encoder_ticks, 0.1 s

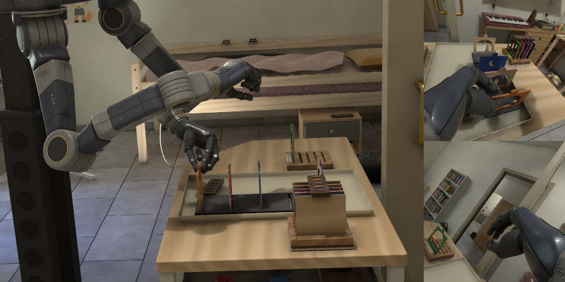R joints 43 38 -38 85 99 -65 -60, 568 -122 1112, 38 67 -64, 32 55 77, 8, tips 15 36 124, 24 58 125, 6 58 125, -10 40 66, -21 39 60. L joints 6 39 -84 93 -10 -64 124, 450 -170 938, 20 -69 -69, -96 -28 0, 0, tips 15 -38 124, 24 -53 126, 6 -53 125, -10 -40 63, -21 -39 57. Torso joints 641. Base. Camera 1021 -1679 1446, -32 91 -27, 95 32 -6
2539,2485,1611,3020,3172,1313,1360,8,15,36,124,24,58,125,6,58,125,-10,40,66,-21,39,60,2112,2490,1087,3104,1937,1315,3454,0,15,-38,124,24,-53,126,6,-53,125,-10,-40,63,-21,-39,57,641,0,0,2048

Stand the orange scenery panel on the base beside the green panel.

2536,2487,1612,3014,3173,1314,1357,14,15,31,124,24,62,125,6,63,125,-10,40,66,-21,39,59,2113,2491,1088,3106,1939,1314,3452,0,15,-47,121,23,-46,124,6,-50,124,-10,-40,61,-20,-40,56,641,0,0,2048
